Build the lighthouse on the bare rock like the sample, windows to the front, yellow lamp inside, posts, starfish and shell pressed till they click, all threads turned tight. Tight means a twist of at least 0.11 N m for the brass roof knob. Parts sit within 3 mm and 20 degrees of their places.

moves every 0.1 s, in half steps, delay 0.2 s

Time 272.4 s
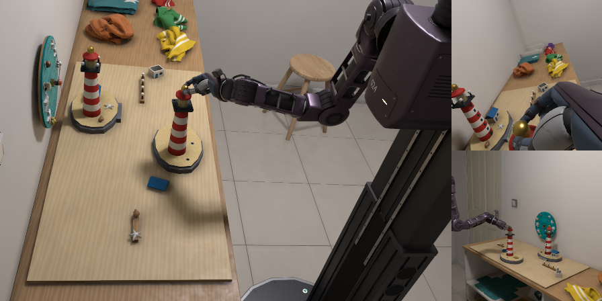C540 R500689536415552503504500600008t511525604i515555606m506537555r492534549l482533545e603676518

hold
Rt501499500
hold
R501500497500494500500
R500500500500480500500t500498500i499501500m500499503r500500502l501499502
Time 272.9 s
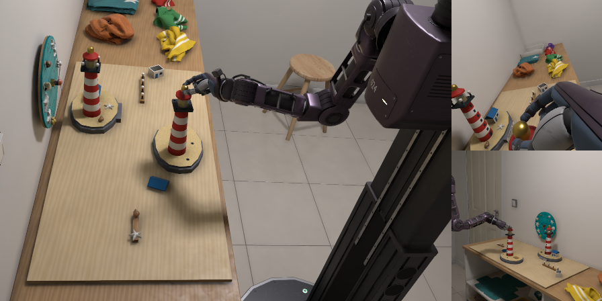C540 R500689536415552504504500600012t511523604i515558605m506537555r492534550l482534545e603676518

R499500503502468499500t501498501m500500505r500499502
R500500504502462499500t501498501i498501500m500500505r500499503l501499502
R500500504500462500500m500500504
R501498502498462501500r500500502l500500502
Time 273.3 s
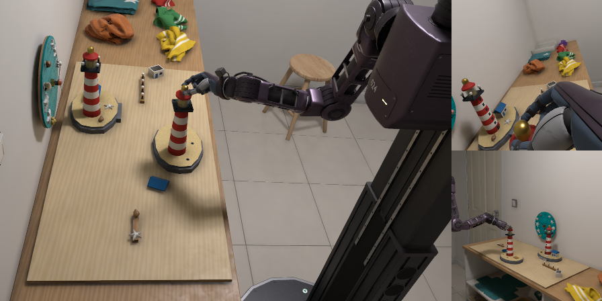C540 R500689536415553491490500599014t512521604i514559605m506536559r492533551l482533547e605675524

R501496502500462500500t500499500e514464581
R499498503500462500500r500500502
R498500504500462500500m500500501l500500501
R497500502500462500500
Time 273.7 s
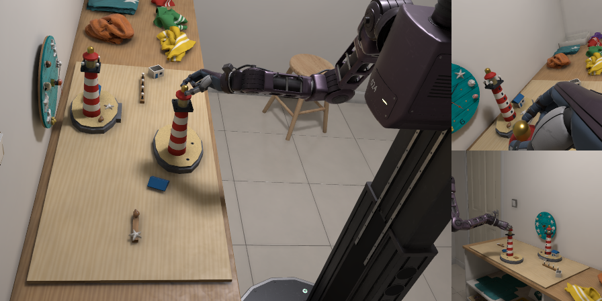C540 R500689536420553470465500594015t512520604i513559605m506536562r492533554l482532549e609670538

R498500501500462500500r500501501
R498498501500462500500
R498498501500470500500
hold
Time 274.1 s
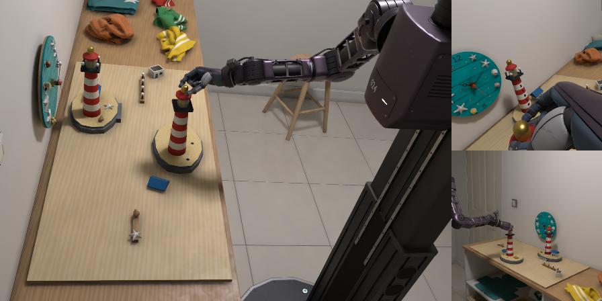C540 R500689536432552448439500579016t512519604i513559605m506536562r492534555l482532549e609658555

hold
hold
R502500496
Rt501505500i500495500
